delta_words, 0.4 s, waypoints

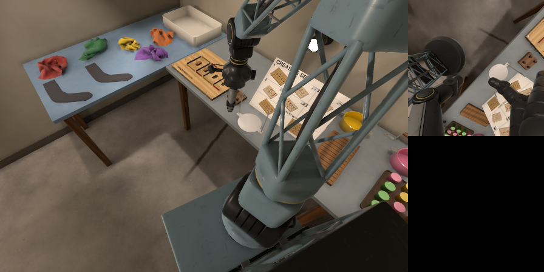R 115 587 568, 0 100 0, 23 0 97, 55, tips 0 -40 176, 30 125 157, 0 38 178, -30 121 160. Base. Head -25 56. Camera 922, 0 83 55, 100 0 0

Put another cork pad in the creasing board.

R right 1 tipaway 0 close 1t500500500i500500500m500500500r500504496 B500500388
